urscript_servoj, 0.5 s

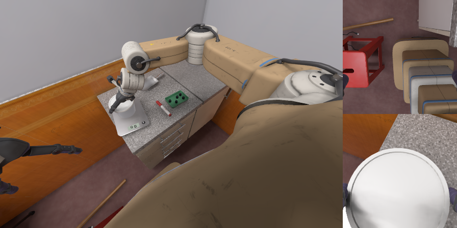R joints 87 20 -91 94 -63 -33 -135, 528 -95 114, 55 20 -81, 35 -94 0, 119, tips 0 -71 147, 0 65 147. L joints 130 23 -111 120 -68 28 -84, 330 176 221, 0 0 -100, 0 -100 0, 126, tips 0 75 146, 0 -74 147. Torso joints 455. Camera 81 -45 552, 43 -36 -83, -64 -77 0
servoj([1.5148, 0.3495, -1.5879, 1.6322, -1.1020, -0.5691, -2.3571]) # right
rq_move(14) # right
set_thumb([0.000, -0.071, 0.147]) # right
set_index([0.000, 0.065, 0.147]) # right
servoj([2.2693, 0.3938, -1.9287, 2.0868, -1.1922, 0.4862, -1.4666]) # left
rq_move(0) # left
set_thumb([0.000, 0.075, 0.146]) # left
set_index([0.000, -0.074, 0.147]) # left
set_torso([0.455])

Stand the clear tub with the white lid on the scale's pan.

servoj([1.4858, 0.3543, -1.6047, 1.6225, -1.0546, -0.5887, -2.3896]) # right
rq_move(44) # right
set_thumb([0.000, -0.057, 0.151]) # right
set_index([0.000, 0.042, 0.150]) # right
